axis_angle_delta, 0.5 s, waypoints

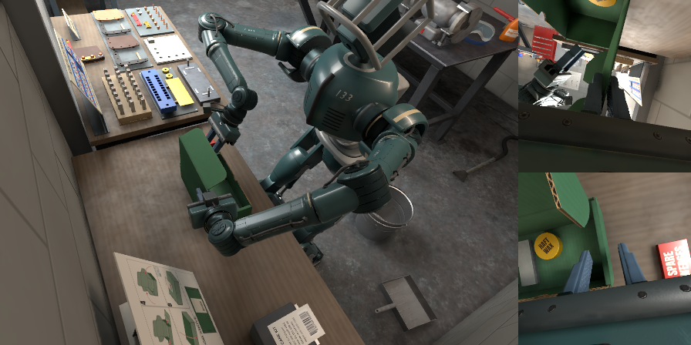R 444 -112 879, 55 0 -83, -1 -100 -1, 37. L 541 74 936, -13 -90 -42, 99 -13 -2, 9. Base. Camera 740 542 1647, -40 -50 -77, -86 49 13

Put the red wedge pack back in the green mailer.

right position: -3.0 -8.8 -0.4; rotation: -0.04 1.00 -0.03 9.4; gripper: 7.5
left position: 0.0 0.0 0.0; rotation: -0.28 0.96 0.07 0.3; gripper: 0.7
base: 0.0 0.0 0.0
